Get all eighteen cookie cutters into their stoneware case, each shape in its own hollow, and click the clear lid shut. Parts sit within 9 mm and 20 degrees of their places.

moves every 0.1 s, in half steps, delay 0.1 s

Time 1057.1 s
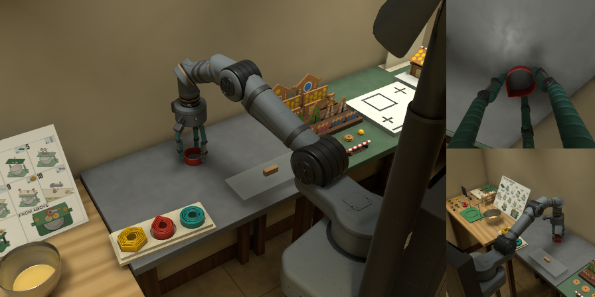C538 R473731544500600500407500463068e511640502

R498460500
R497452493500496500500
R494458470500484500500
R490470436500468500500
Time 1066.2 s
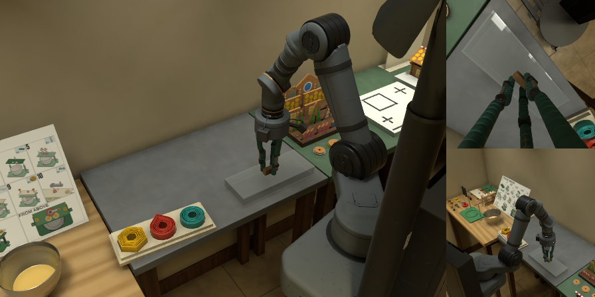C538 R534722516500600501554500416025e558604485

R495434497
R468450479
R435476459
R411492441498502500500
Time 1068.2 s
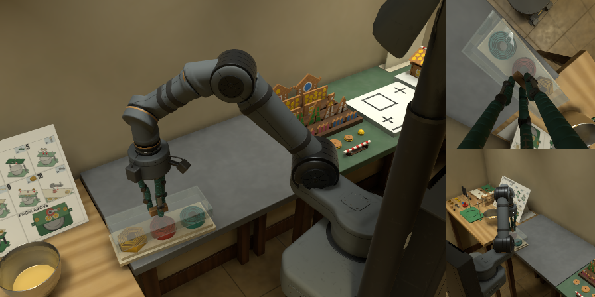C538 R454714463500600500546500411025e506613456

R502498502
R502500500
R503508497504502501500
R506516491508502502500
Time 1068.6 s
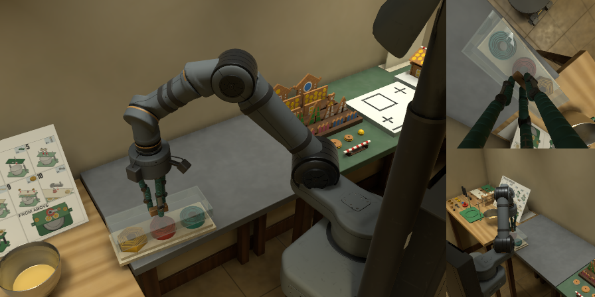C538 R454714463500600500546500411025e506613456

R505518489508500500500
R502518490506500499500
R501516496
R500512502
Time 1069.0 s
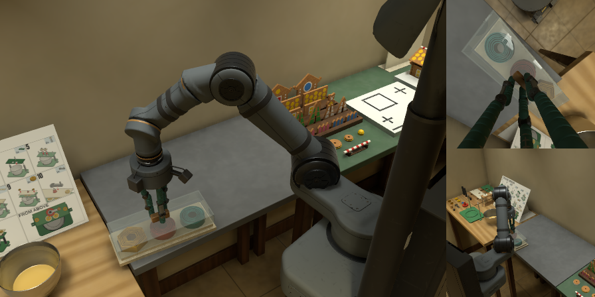C538 R455718461499600506545506411025e505613453

R501506506
R502502509
R502504509496500501500
R500510508492500500500
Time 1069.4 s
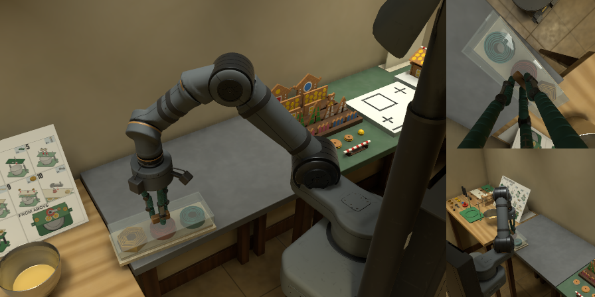C538 R455720462499600504546504411025e505614455

R499512506494500499500
R500512502498500500500
R500508502
R502504502500500500500
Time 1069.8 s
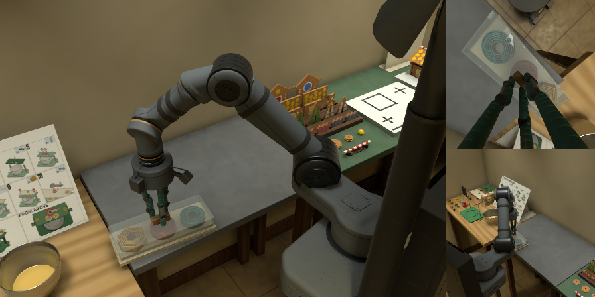C538 R455722463500600500546501411025e504615457

hold
hold
R500510502
R500516502
R500522502
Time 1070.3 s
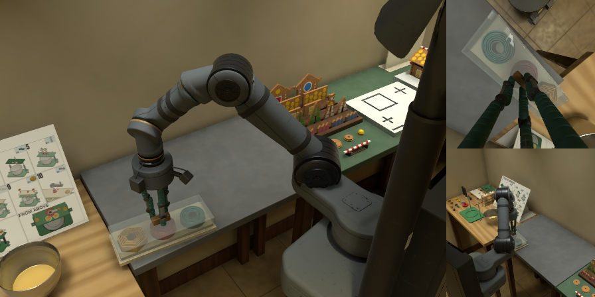C538 R455722463500600500546500411025e504615457

R500528502
hold
hold
R501518504
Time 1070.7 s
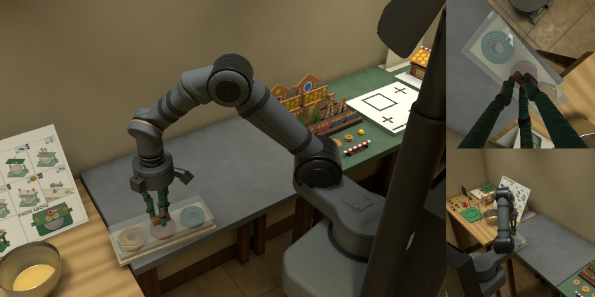C538 R455722463499600500546500411025e504616457

R501510504
R502502502
R500496502
hold
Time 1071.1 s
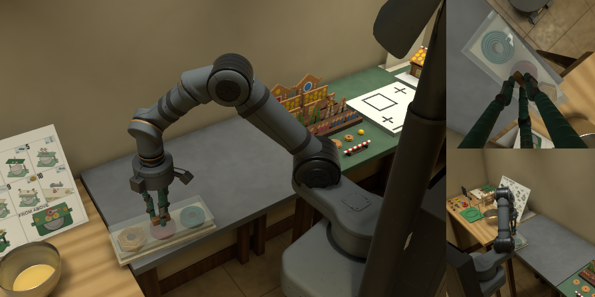C538 R455722463499600500546500411025e504615457

hold
hold
R499500504500500498513
hold
hold
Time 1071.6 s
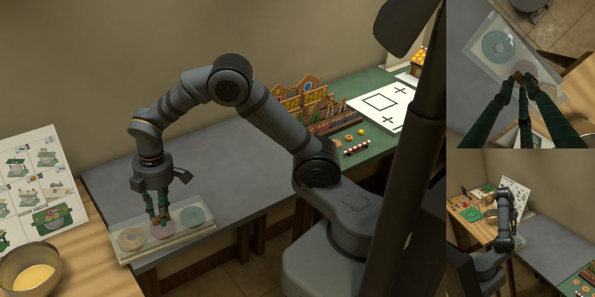C538 R455722463500600500546500411034e504615457

hold
R500498498500500500504
R500488498
R504470499
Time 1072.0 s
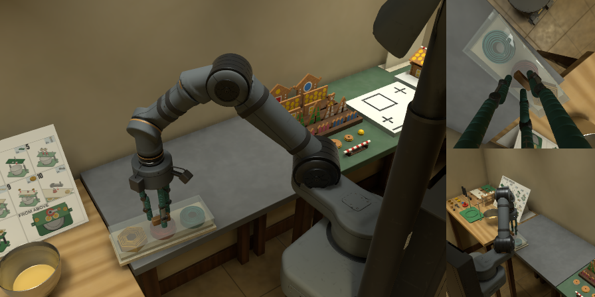C538 R455721463500600500546500411042e504615457

R516434493
R527404488
R536402485
R536420487
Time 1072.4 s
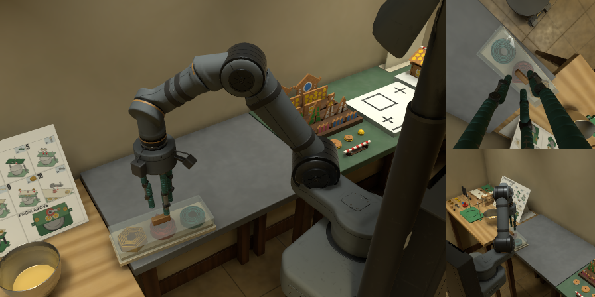C538 R459706461499600500546501411042e511609455

R527444490
R518462492
R509480496
hold
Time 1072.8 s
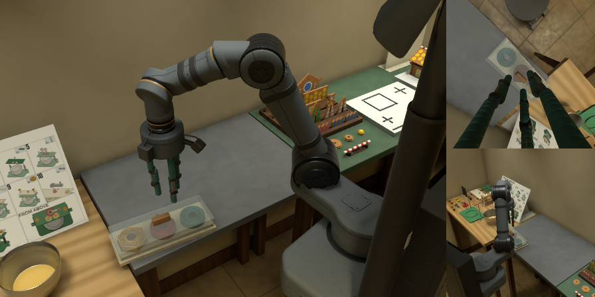C538 R464695459499600500546500411042e520603453

hold
R500502500
hold
hold
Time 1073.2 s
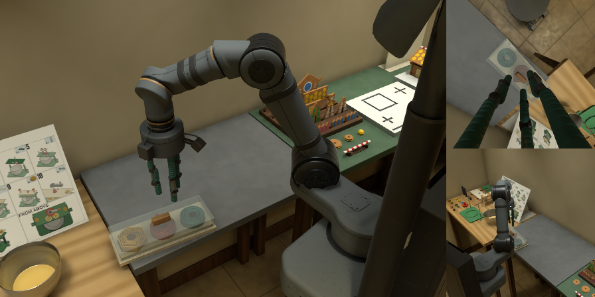C538 R464694459500600500546500411042e521603453

hold
hold
hold
hold
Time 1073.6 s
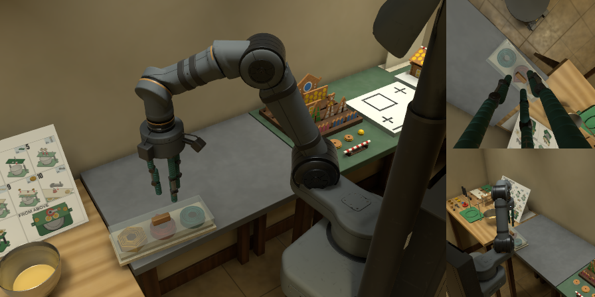C538 R465694459500600500546500411042e520603453

hold
hold
hold
hold
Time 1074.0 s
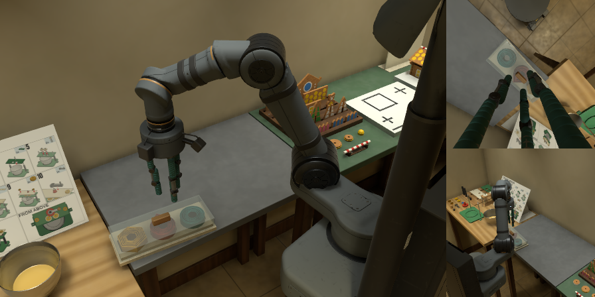C538 R465694459500600500546500411042e520603453

done
